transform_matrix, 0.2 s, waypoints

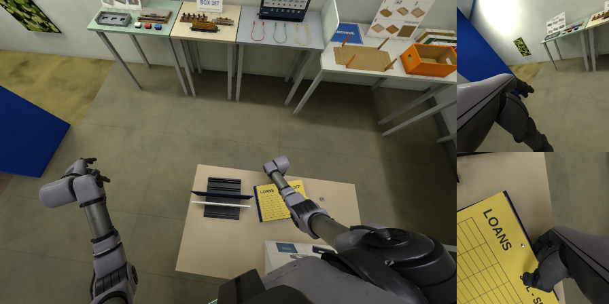R 242 -387 825, -77 -20 -61, 60 10 -79, 31, tips 15 24 124, 23 70 124, 5 70 124, -11 40 66, -27 37 59. L 575 432 1165, 14 -6 -99, -92 -39 -11, 96, tips 15 12 123, 26 -105 124, 5 -106 125, -16 -106 122, -40 -102 103. Base. Camera 212 -21 1820, 34 -14 -93, -37 -93 0
right matrix: -0.223 0.602 -0.767 0.242 0.974 0.101 -0.204 -0.387 -0.045 -0.792 -0.609 0.825; gripper: 0.031; thumb: 0.015 0.024 0.124; index: 0.023 0.070 0.124; middle: 0.005 0.070 0.124; ring: -0.011 0.040 0.066; little: -0.027 0.037 0.059
left matrix: 0.377 -0.916 0.139 0.575 -0.920 -0.388 -0.060 0.432 0.108 -0.105 -0.989 1.165; gripper: 0.096; thumb: 0.015 0.012 0.123; index: 0.026 -0.105 0.124; middle: 0.005 -0.106 0.125; ring: -0.016 -0.106 0.122; little: -0.040 -0.102 0.103
base: 0.000 0.000 0.000

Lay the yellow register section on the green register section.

right matrix: -0.214 0.651 -0.729 0.249 0.974 0.087 -0.208 -0.388 -0.072 -0.754 -0.653 0.826; gripper: 0.038; index: 0.023 0.078 0.126; middle: 0.005 0.079 0.128; little: -0.027 0.038 0.060
left matrix: 0.377 -0.916 0.139 0.575 -0.920 -0.388 -0.060 0.432 0.109 -0.106 -0.988 1.166
